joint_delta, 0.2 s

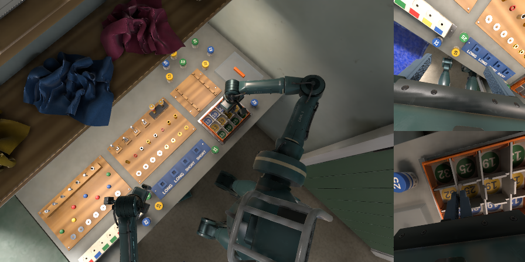R joints 50 98 -67 115 -86 81 -140, 281 -454 40, -16 7 -99, 39 92 0, 5. L joints 108 26 -91 89 106 -97 64, 472 90 231, 0 0 -100, 0 -100 0, 110. Torso joints 277. Base. Camera 292 -33 1239, 9 -21 -97, -93 -38 0

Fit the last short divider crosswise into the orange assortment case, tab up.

R499500499500499498500508
